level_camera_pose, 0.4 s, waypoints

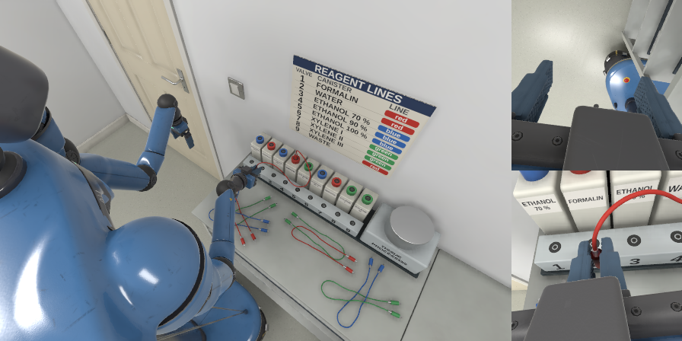R -53 942 660, 50 47 73, 83 -1 -56, 12. L -397 903 816, 0 100 0, 78 0 -62, 94. Base. Camera 1065, -5 82 57, 100 6 0
R487736415550547573583499444012 L401726454500600500578500438094 B500500500

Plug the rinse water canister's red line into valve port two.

R492740427549547573583500444000
